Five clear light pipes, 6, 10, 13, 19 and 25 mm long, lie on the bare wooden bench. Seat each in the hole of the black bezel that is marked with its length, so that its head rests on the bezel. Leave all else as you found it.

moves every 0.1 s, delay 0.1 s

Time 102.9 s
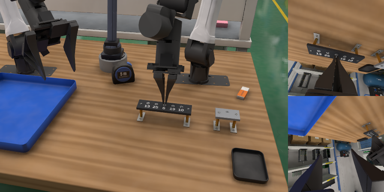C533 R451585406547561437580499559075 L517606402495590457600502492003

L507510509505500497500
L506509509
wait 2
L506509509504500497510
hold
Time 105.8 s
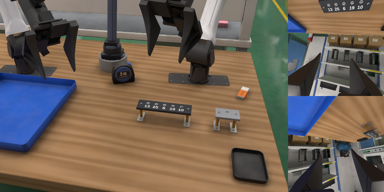C533 R451585406547561437580499559075 L515572397461565434588504453075

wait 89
L499493498
hold
hold
hold
hold
hold
hold
hold
hold
hold
hold
hold
hold
hold
hold
hold
hold
hold
hold
hold
hold
hold
hold
hold
hold
hold
hold
hold
hold
hold
hold
hold
hold
hold
hold
hold
hold
hold
hold
hold
hold
hold
hold
hold
hold
hold
hold
hold
hold
hold
hold
hold
hold
hold
done
